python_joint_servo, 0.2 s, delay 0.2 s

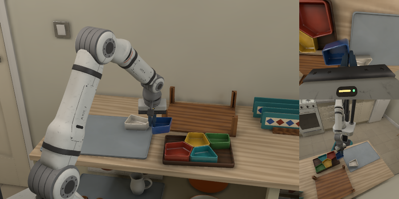R joints -14 28 106 16 35 -46, 598 168 116, 17 20 -96, -74 68 1, 4. Torso joints 435. Camera -283 -778 888, 60 66 -46, 73 -68 -1
arm.servo_j([-0.241, 0.491, 1.844, 0.278, 0.607, -0.797])
arm.gripper.move(0.004)
torso.move(0.435)

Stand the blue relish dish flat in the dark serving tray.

arm.servo_j([-0.163, 0.595, 1.738, 0.268, 0.595, -0.768])
arm.gripper.move(0.000)
